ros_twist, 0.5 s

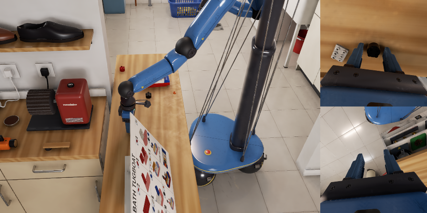R 237 -217 157, 0 0 -100, 0 100 0, 50. L 470 583 21, 0 0 -100, -17 99 0, 50. Base. Camera 100 1519 1034, 17 -73 -67, -97 -23 0

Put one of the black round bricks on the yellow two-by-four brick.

right_twist: {linear: {x: 0.000, y: 0.000, z: 0.000}, angular: {x: 0.00, y: 0.00, z: 0.00}}
right_gripper: {position: 0.050}
left_twist: {linear: {x: 0.001, y: 0.000, z: -0.005}, angular: {x: 0.00, y: 0.00, z: 0.00}}
left_gripper: {position: 0.000}
cmd_vel: {linear: {x: 0.000, y: 0.000}, angular: {z: 0.000}}
